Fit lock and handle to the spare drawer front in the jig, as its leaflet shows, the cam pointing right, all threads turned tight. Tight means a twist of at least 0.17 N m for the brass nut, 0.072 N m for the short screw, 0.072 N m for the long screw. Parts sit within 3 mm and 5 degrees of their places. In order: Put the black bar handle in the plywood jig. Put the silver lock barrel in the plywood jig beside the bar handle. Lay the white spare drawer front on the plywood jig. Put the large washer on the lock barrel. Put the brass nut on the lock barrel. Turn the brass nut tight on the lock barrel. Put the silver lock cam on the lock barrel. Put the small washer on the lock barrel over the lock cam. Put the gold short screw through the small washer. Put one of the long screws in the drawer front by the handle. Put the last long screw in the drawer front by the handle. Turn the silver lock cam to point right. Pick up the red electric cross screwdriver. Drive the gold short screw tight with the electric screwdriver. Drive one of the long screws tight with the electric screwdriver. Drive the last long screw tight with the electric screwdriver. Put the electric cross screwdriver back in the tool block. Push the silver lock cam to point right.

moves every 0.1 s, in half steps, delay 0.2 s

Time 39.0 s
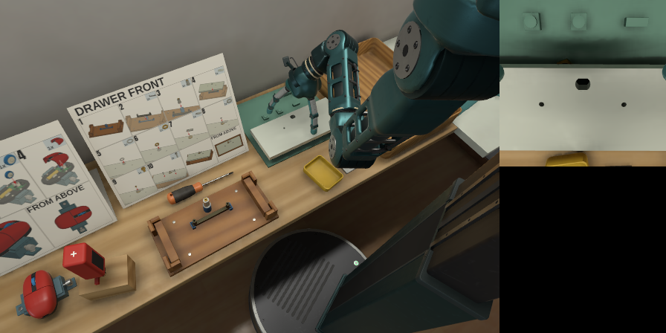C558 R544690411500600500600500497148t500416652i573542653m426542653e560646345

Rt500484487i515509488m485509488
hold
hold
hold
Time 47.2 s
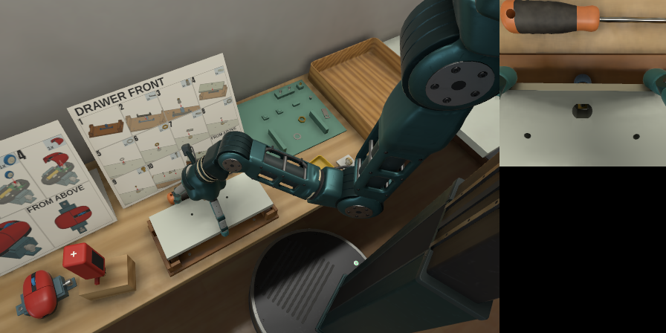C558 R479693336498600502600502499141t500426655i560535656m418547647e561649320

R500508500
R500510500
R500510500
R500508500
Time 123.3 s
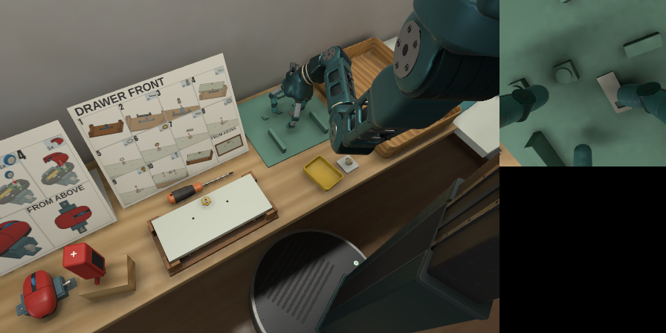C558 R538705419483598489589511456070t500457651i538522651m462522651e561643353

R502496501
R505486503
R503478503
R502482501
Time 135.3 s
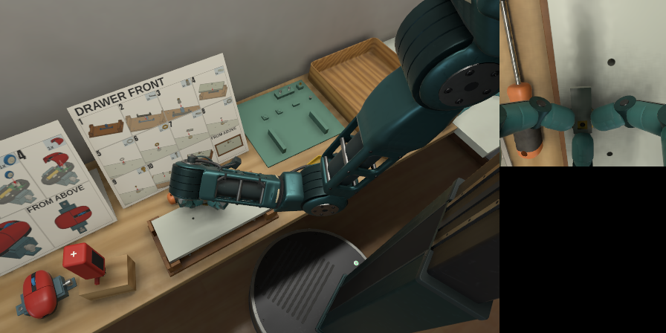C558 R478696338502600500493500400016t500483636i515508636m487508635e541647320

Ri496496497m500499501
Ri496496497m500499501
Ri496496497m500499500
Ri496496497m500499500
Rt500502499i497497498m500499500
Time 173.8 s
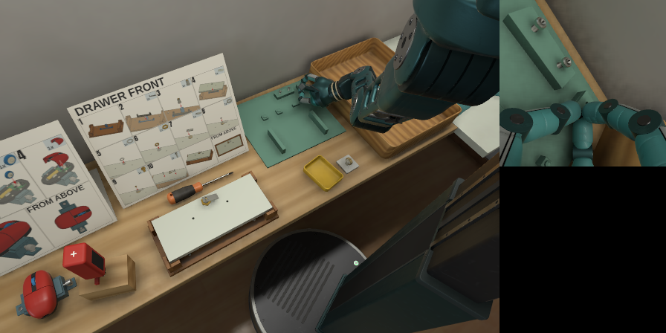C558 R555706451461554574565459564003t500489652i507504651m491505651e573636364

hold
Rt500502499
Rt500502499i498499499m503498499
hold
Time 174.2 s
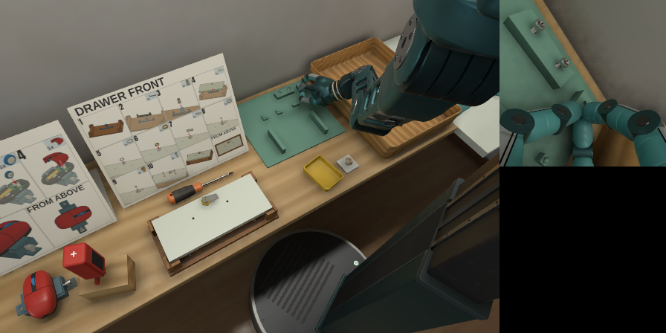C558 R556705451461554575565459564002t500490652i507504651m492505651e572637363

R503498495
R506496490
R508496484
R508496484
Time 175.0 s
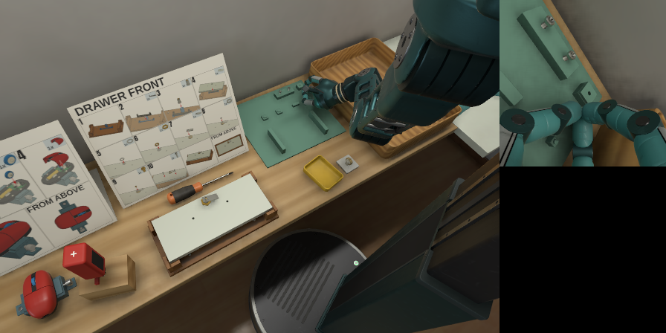C558 R558704447461554575565459564002t500490652i507504651m492505651e572640358

R500498500
hold
hold
R502496491
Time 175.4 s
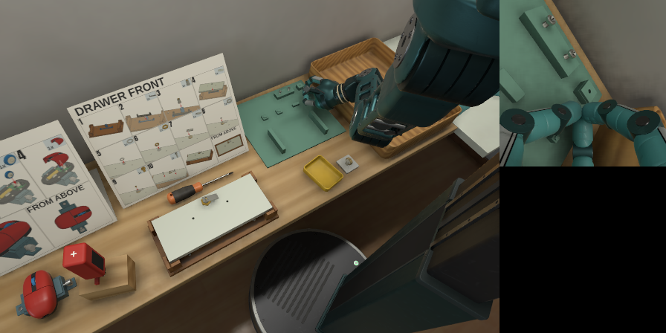C558 R558704447461554574565459564002t500490652i507504651m492505651e572640357

R504492484
R508492475
R509494471
R509496471
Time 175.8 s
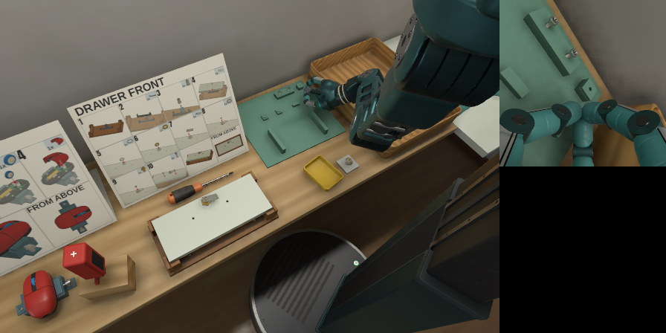C558 R559702445461554575565459564002t500490652i507504651m492505651e572641355

R507498478
R503500487
hold
hold
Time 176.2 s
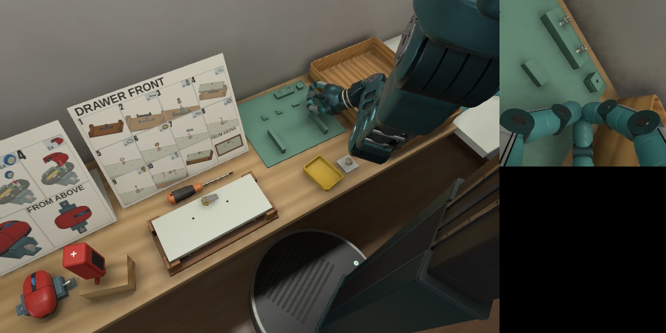C558 R560702439461554574565459564001t500490652i507504651m492505651e571644349

R500496498498502500500
R497490497492502502500
R492488494484506504500
R490488492479508507500
R487490489473512509500
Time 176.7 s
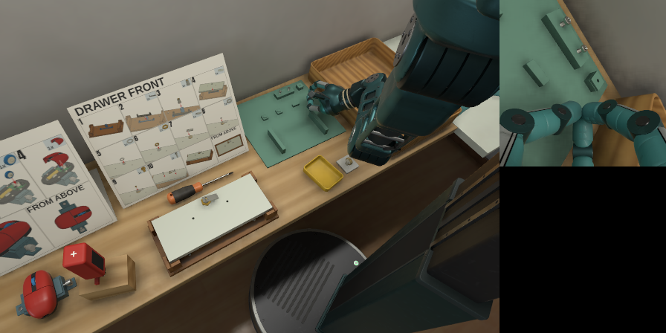C558 R560701438462556574566461564001t500490652i507504651m492505651e571644348

R487490489467514510500
R482492486463518509500
R482492484459520508500
R479494482454522507500
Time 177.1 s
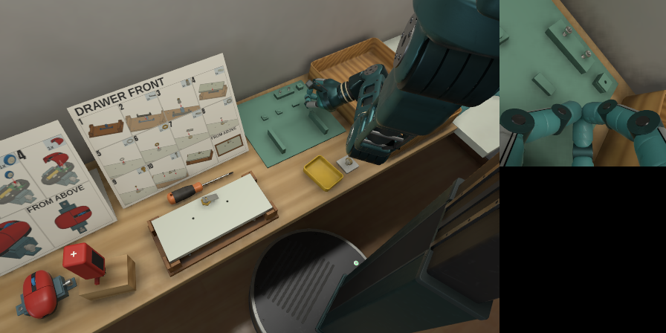C558 R558699436464565567572474564001t500490652i507504651m492505651e570644349

R477494483454524505500
R477496481453526503500
R476498479453528501500
R477500481452528499500m504498498
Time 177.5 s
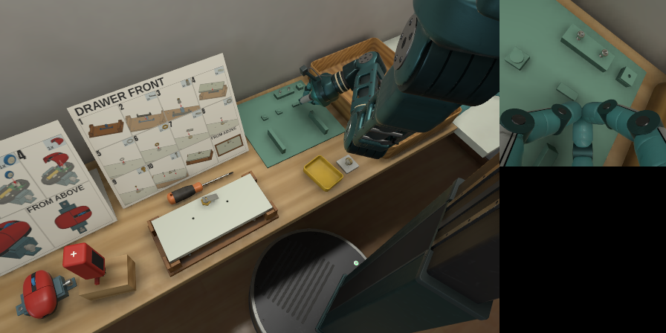C558 R554698432469583546583500555001t500490652i507504651m492505651e569643352

R477502481454526497500
R477504481455522495500
R479504481459520492500
R479506482462518489500
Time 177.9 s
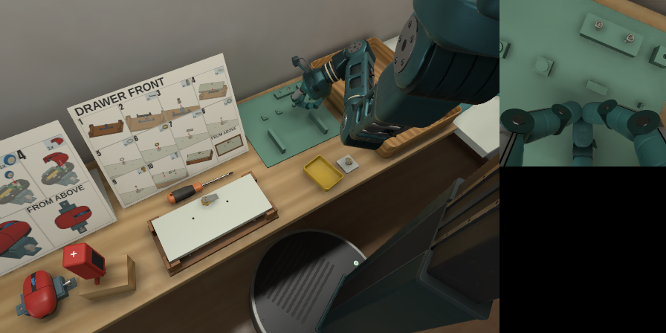C558 R549698427476595521593515535001t500490652i507504651m492504651e567641357

R479508482464514488500
R482508484469508491500
R485508487473502492500
R487510489480500493500
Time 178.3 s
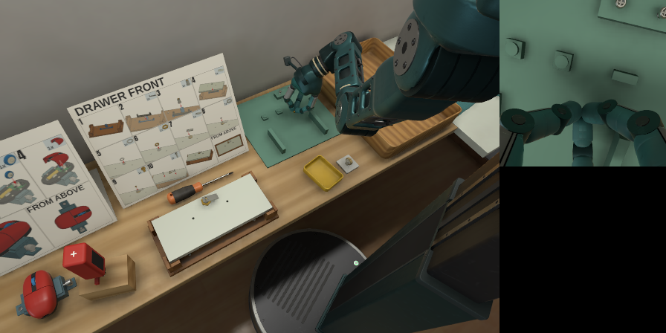C558 R545700423485599496597516518001t500490652i507504651m492504651e564638363

R490510492484498494500
R492512494489498497500
R495510495491500498500
R497506497496500499500
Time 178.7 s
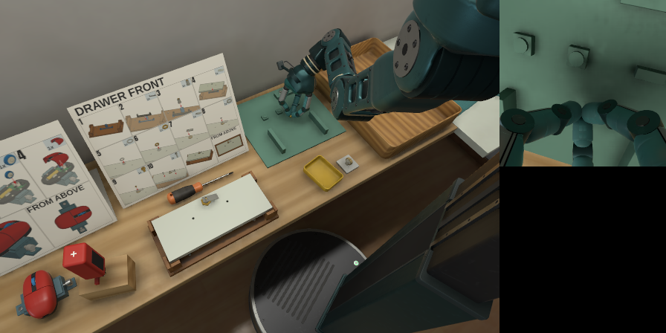C558 R542702420490597480598513515001t500490652i507504651m492504651e562634370

hold
hold
R500506502
R500510502
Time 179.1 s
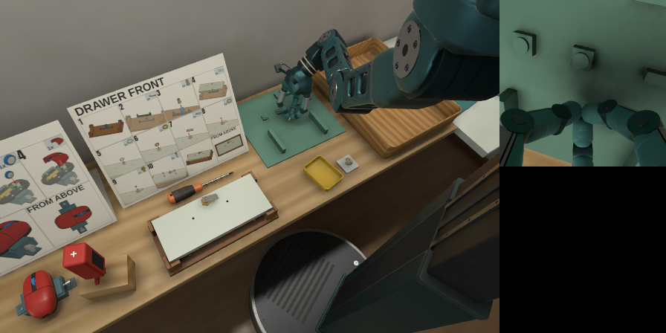C558 R541703419491597476598513514001t500490652i507504651m492504651e562632372

R500512502
R500510500
R500508498
hold
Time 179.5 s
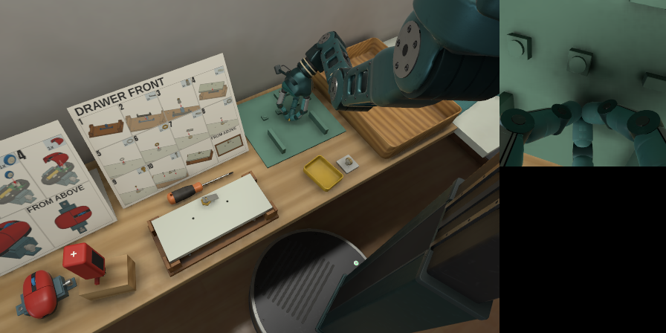C558 R541705419491597476598513514001t500490652i507504651m492504651e562631373

R500502500
hold
hold
hold
Rt500501500i499500500m502499499
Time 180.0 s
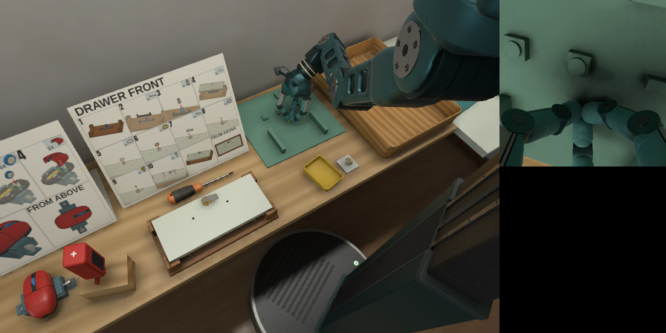C558 R541706419491597476598513515001t500490652i507504651m492504651e562631374

Rt500499500m501500500
Ri501501500m499501500
Rt500498500i502501500m498501500
Rt500498500i503501500m498501500
Rt500496500i504502500m497502500
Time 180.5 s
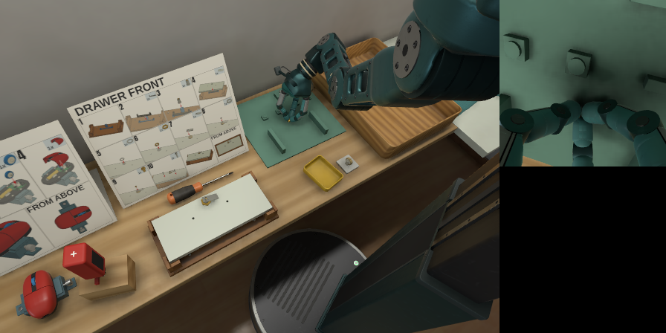C558 R541706419491597476598513515003t500489652i507504651m492505652e562631374

Ri504502501m496502501
Ri504502501
Rt500499500
Rm498501500
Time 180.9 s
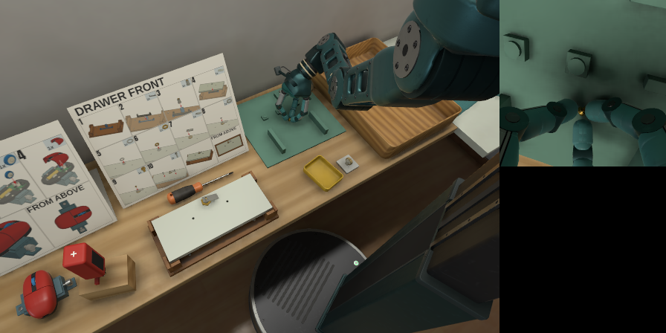C558 R541706419491597476598513515010t500485652i511506651m489507652e562631374

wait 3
Ri501500500
hold
hold
R500492500
R500484500502504500500
R500484498503514497500
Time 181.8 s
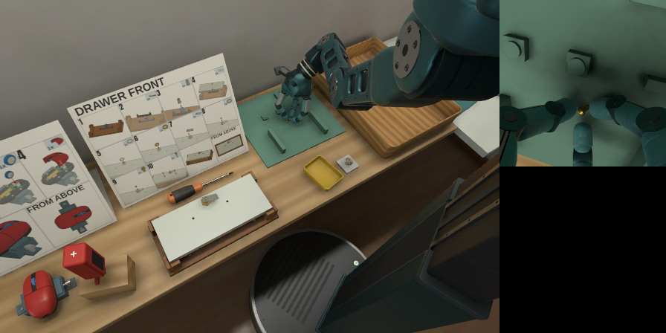C558 R541706419491597476598513515015t500484652i514508652m486508652e562631374

R499490494504526493500
R498494492508544490500
R498498490512558489500
R498498490512560489500
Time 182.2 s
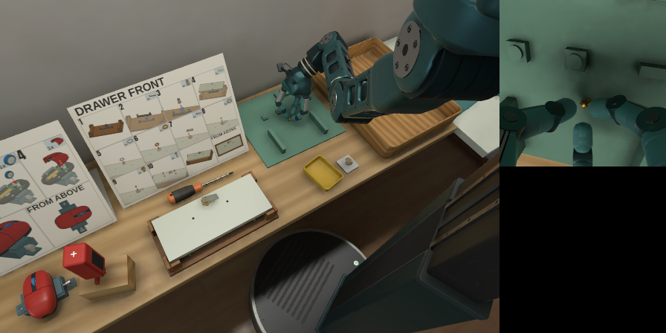C558 R541703419491598480600509501015t500484652i514508652m486508652e562635368

R496498493512554489500
R496500493512552489500
R496500493510552489500
R496500493510552489500
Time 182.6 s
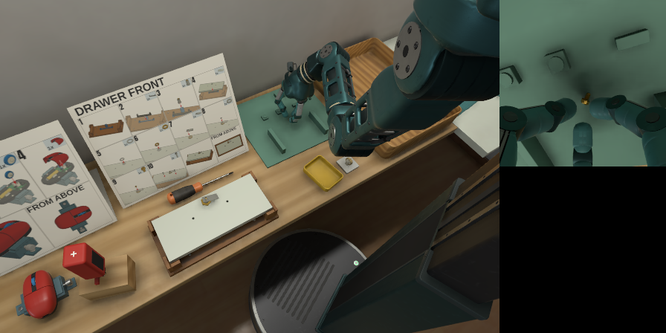C558 R541703418493599490594503465016t500484652i514508652m486508652e560643352

R497500495510548489500
R499500496506530492500
R500498500503512497500
R500500500
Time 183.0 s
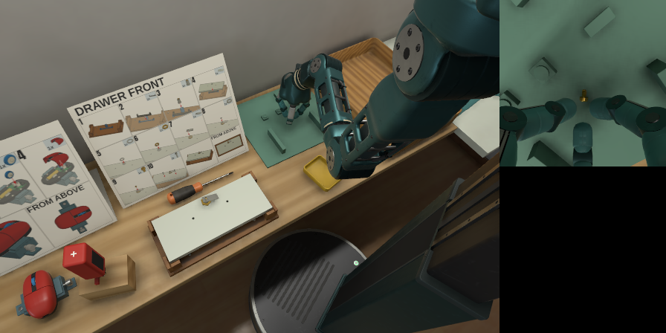C558 R540703417499600499573500431016t500484652i514508652m486508652e559647340

hold
hold
hold
hold
R501500498
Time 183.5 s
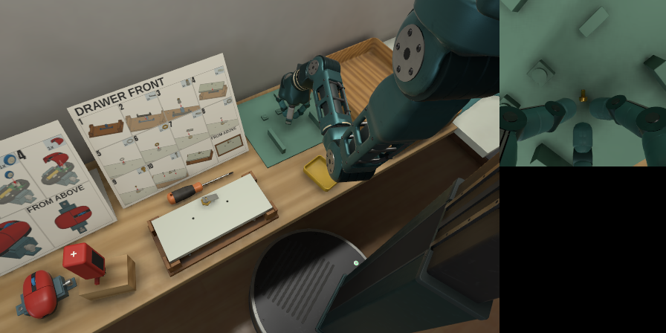C558 R540703417500600500571500430016t500484652i514508652m486508652e558647338

hold
hold
hold
R500510500500498500500
R500520500500496500500
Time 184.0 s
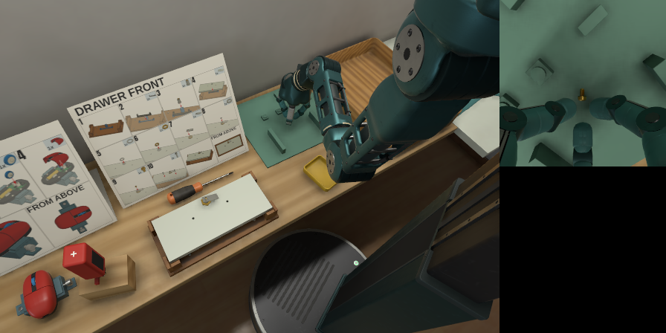C558 R540703416500600500571500430016t500484652i514508652m486508652e558648338

R500520502
R500512502
R500508500
R500508500
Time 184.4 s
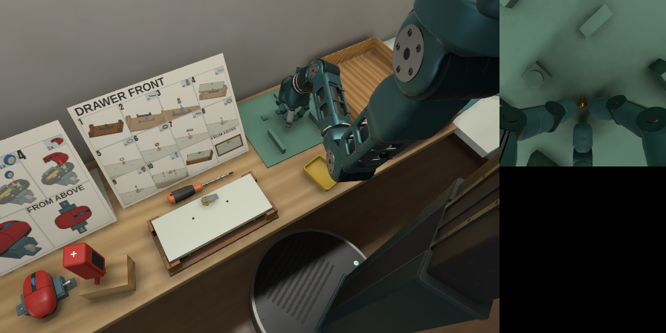C558 R540706416500600500572500431016t500484652i514508652m486508652e558647338

hold
hold
hold
Ri500500501m500500501
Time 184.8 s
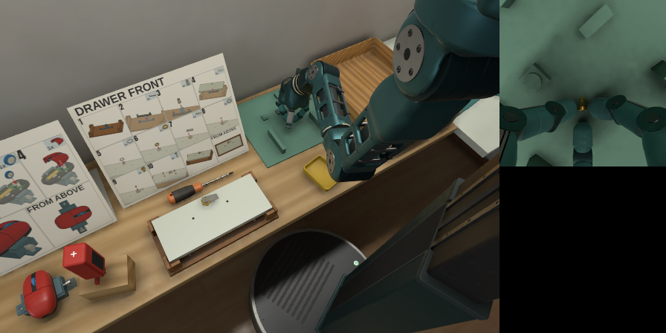C558 R540707417500600500572500431015t500484652i514508652m486508652e558647338

Rt500504501i497498501m503498501
hold
Rt500502499i497498498m503498498
Rt500505497i492495496m508495496
Rt500501500i498499500m502499500
Rt500502500i498499500m501499500
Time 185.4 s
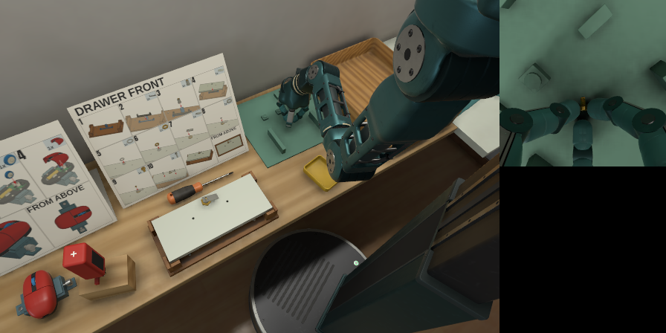C558 R540707417500600500572500431009t500488652i511507652m489506652e558647339

Rt500503499i496498498m502499499
hold
Ri496498498
Ri497498499
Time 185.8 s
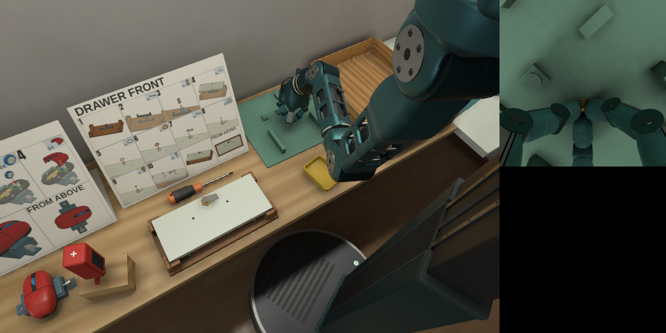C558 R540707417500600500572500431005t500489652i510506652m492505651e558647338

Rt500504499
hold
R500498500t500503499
R500496500t500502499i498498499m499501501
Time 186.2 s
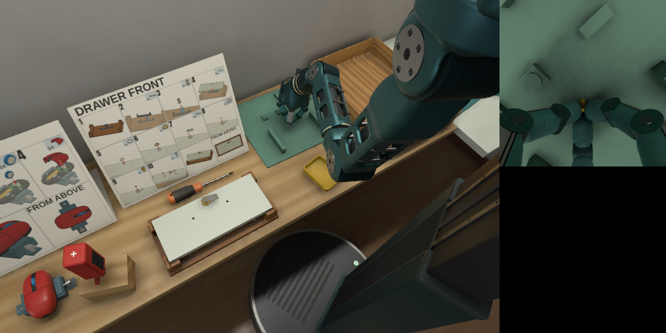C558 R540707416500600500572500431003t500489652i510506652m493504650e558647338

R500494500t500499500i501500500m496502502
R500490500i501500500
R500486500m498501501
R500488500
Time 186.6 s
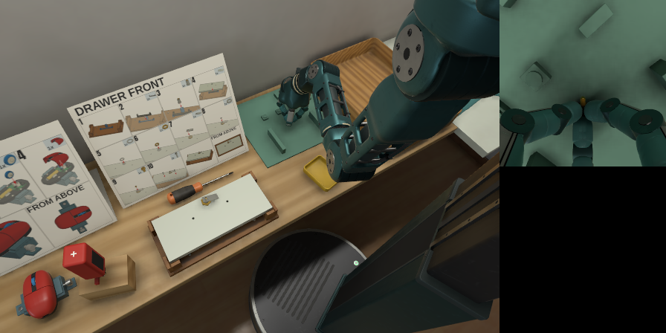C558 R540706416500600500573500431004t500490652i510506652m491505651e558647338

Rm500500501
Rt500499500
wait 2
R500490500
R500482500
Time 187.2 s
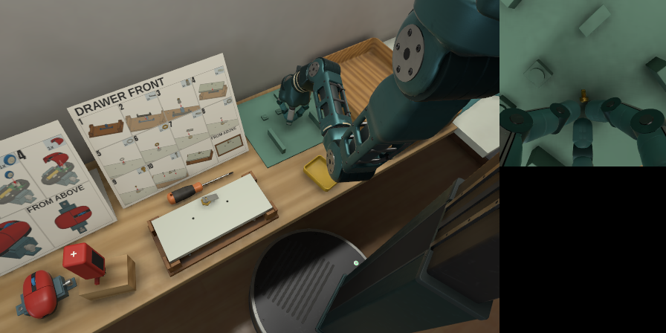C558 R540704416500600500572500431007t500488652i510506652m490506653e558647338

R500476500
R500478498
R500486500
hold
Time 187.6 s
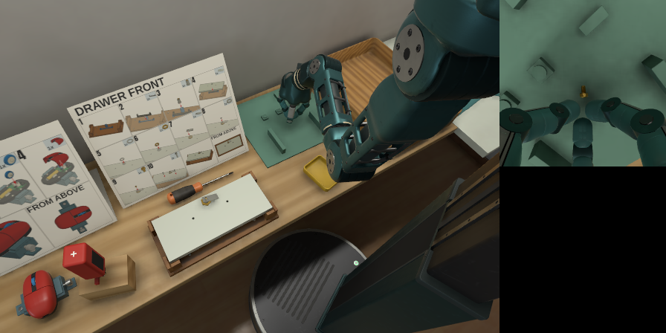C558 R540701416500600500572500431007t500488652i510506652m490506653e558647338

hold
R500500500
Ri500500501m499500500
Rt500490504i509505504m491505503
Rt500471507i524514507m477513507
Rt500447505i541524505m456525504
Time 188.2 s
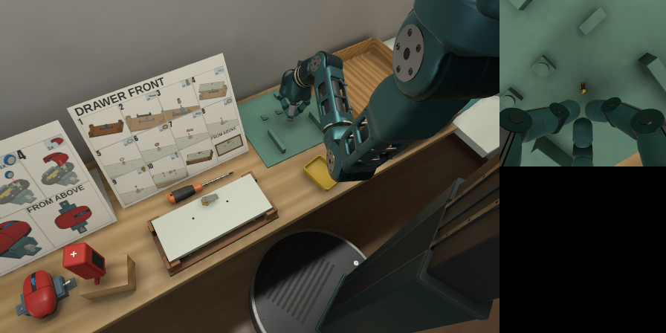C558 R540700416500600500572500431007t500488652i510506652m490506653e558647338

Rt500447499i549528498m452528499
Rt500464495i533519496m466519496
Rt500481495i520512495m480512495
Rt500489496i513507495m488507495
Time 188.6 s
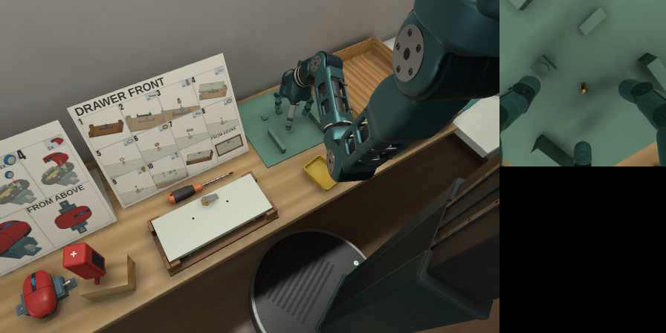C558 R540700416500600500572500431100t500438659i549528659m451528659e558647338

Rt500494498
Rt500496499i505503498m495503498
Rt500498499
Rt500510500i496498500m504498500
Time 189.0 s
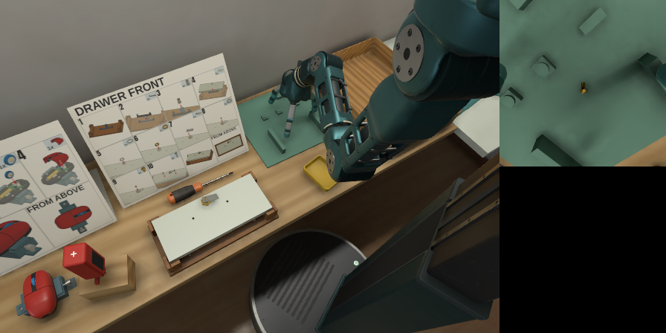C558 R540700416500600500572500431148t500417653i571541653m429541653e558647338

Rt500513500i490494500m510494500
R500498500t500511500i490494500m510494500
Rt500507499i490494499m509495499
Rt500505500i490494500m509495500
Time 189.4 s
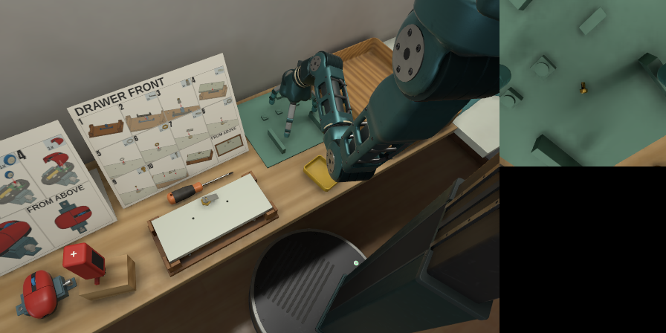C558 R540700416500600500572500431138t500425653i568539653m432539653e558647338

Rt500504500i490494500m510494500
Rt500505500i489494500m511494500
Rt500507500i490494500m510494500
Rt500508500i490494500m510494500
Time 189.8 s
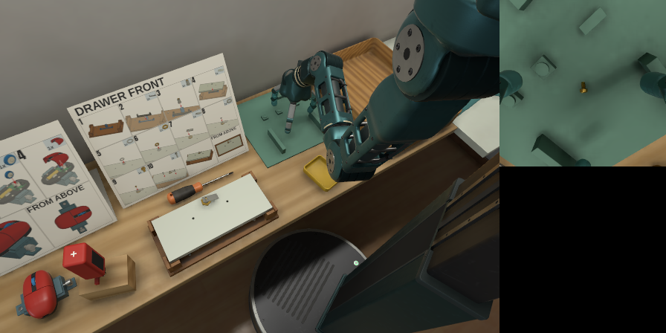C558 R540699416500600500572500431113t500433653i555532652m444532653e558647338

Rt500508500i489494499m510494500
Rt500508500i490494495m510494496
Rt500509499i490494490m510494491
Rt500509500i489494486m510494487
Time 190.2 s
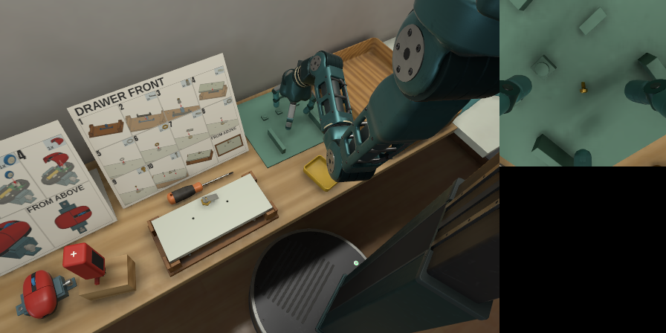C558 R540699416500600500572500431091t500441653i544525652m455526653e558647338

Rt500511497i490494489m510494488
Rt500512492i490494494m510494493
Rt500512488i491495498m509495497
Rt500512487i490494499m509495499
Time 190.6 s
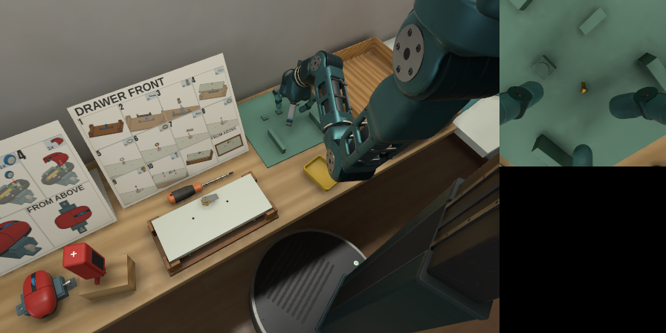C558 R540699416500600500572500431058t500454652i528516638m471517640e558647338

Rt500510492i495497500m505497500
Rt500508496i496497500m505497500
Rt500506499i497498500m504497500
Rt500505500
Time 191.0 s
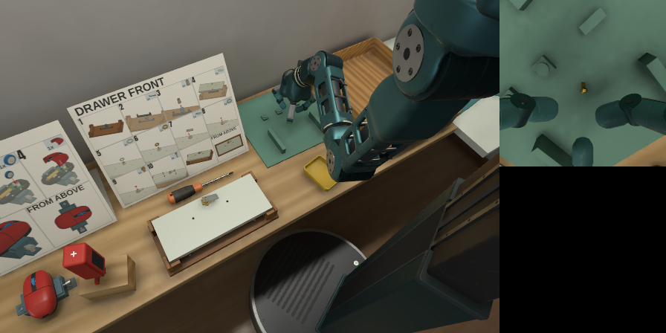C558 R540699416500600500572500431031t500470637i517510636m481511637e558647338

Rt500504500
Rt500506500
Rt500505500
Rt500501500
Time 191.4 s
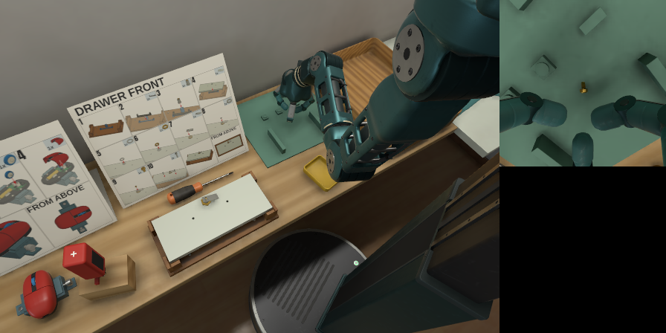C558 R540699416500600500572500431022t500476637i515508636m485509637e558647338

Rt500501499i497498498m504498498
Ri499500500m501500500
Rt500503499i498499499m503498498
Rt500502501i502501501m498501501
hold
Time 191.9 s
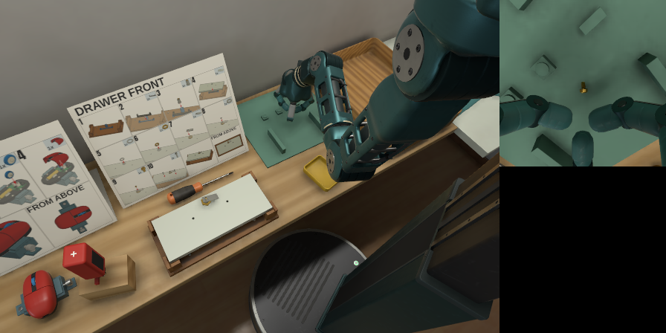C558 R540699416500600500572500431016t500481636i513507636m487508636e558647338

Rm498501501
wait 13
R500502500
hold
R500504500
R500504500
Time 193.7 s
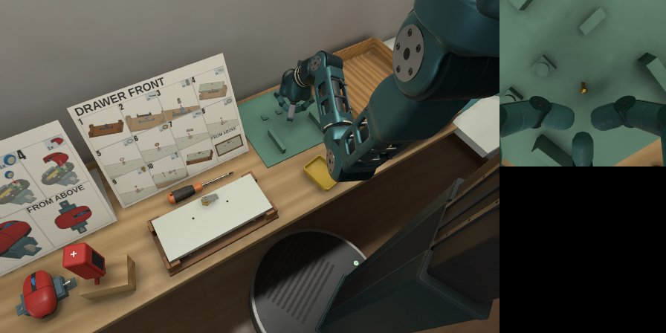C558 R540699416500600500572500431017t500483637i515508636m486508637e558647338

R500504500
R500504500
R500504500
R500504500
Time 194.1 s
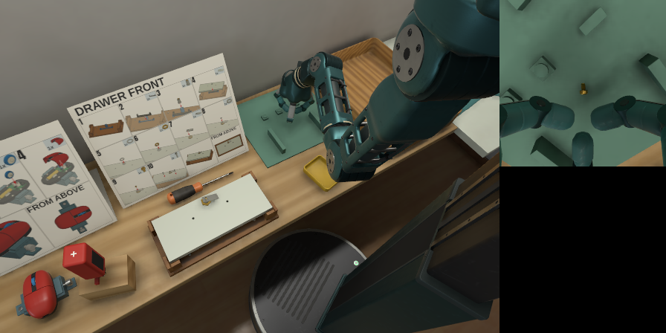C558 R540700416500600500572500431017t500483637i515508636m486508637e559647338

R500504500
R500504498
R500504498
R500504500
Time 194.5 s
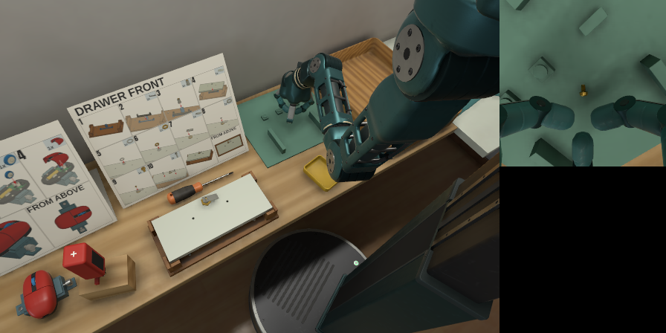C558 R540701416500600500572500431017t500483637i515508636m486508637e559647338

R500504500
R500504502
R500504500
R500504500
